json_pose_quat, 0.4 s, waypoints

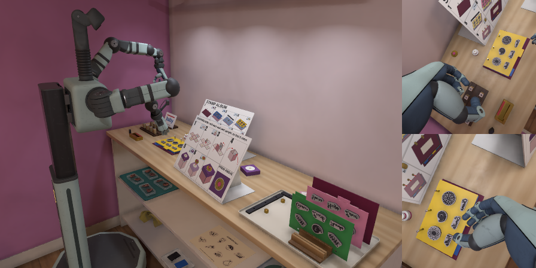R 463 18 147, 49 69 -53, 7 -64 -77, 26, tips 13 20 105, 18 59 105, 3 59 105, -11 59 102. L 529 254 347, -58 -3 -81, -79 25 56, 15, tips 14 -20 90, 14 -59 91, 5 -37 62, -9 -34 55. Base. Camera -220 -1453 690, 50 80 -34, 85 -53 0
{"right": {"position": [0.463, 0.018, 0.147], "rotation": [0.417, -0.872, 0.079, -0.243], "gripper": 0.026, "thumb": [0.013, 0.020, 0.105], "index": [0.018, 0.059, 0.105], "middle": [0.003, 0.059, 0.105], "ring": [-0.011, 0.059, 0.102]}, "left": {"position": [0.529, 0.254, 0.347], "rotation": [0.251, 0.588, -0.749, -0.174], "gripper": 0.015, "thumb": [0.014, -0.020, 0.090], "index": [0.014, -0.059, 0.091], "middle": [0.005, -0.037, 0.062], "ring": [-0.009, -0.034, 0.055]}, "base": [0.000, 0.000, 0.000]}

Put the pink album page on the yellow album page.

{"right": {"position": [0.454, 0.014, 0.193], "rotation": [0.352, -0.903, -0.140, -0.203], "middle": [0.003, 0.058, 0.104], "ring": [-0.010, 0.059, 0.102]}, "left": {"position": [0.529, 0.254, 0.346], "rotation": [0.252, 0.588, -0.749, -0.174], "gripper": 0.016}}
